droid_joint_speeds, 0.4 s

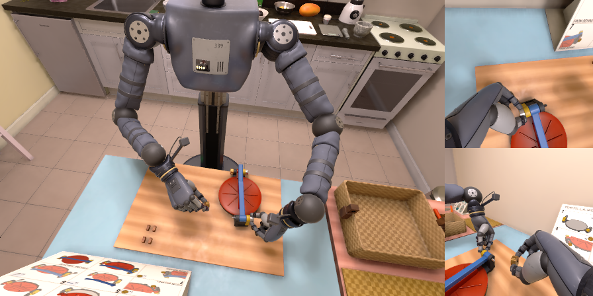R joints 19 22 -36 106 41 -42 26, 526 19 139, 8 64 -76, 90 29 34, 8, tips 15 30 124, 15 61 125, 7 45 62, -10 43 56, -22 42 51. L joints 48 36 -52 72 79 -81 45, 539 182 73, -58 -53 -62, -71 -4 70, 5, tips 15 -33 124, 16 -60 125, 7 -45 63, -10 -43 56, -22 -42 51. Torso joints 815. Camera 811 55 770, -64 1 -77, -5 100 5

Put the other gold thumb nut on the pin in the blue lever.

[-0.10, -0.43, -0.04, -0.52, -0.27, 0.25, 0.53, 1.00, 0.000, 0.000, 0.000, 0.000, 0.000, 0.000, 0.000, 0.000, 0.000, 0.000, 0.000, 0.000, 0.000, 0.000, 0.000, 0.00, 0.00, 0.00, 0.01, 0.00, 0.00, 0.01, 1.00, 0.000, 0.000, 0.000, 0.000, 0.000, 0.000, 0.000, 0.000, 0.000, 0.000, 0.000, 0.000, 0.000, 0.000, 0.000, -0.001]
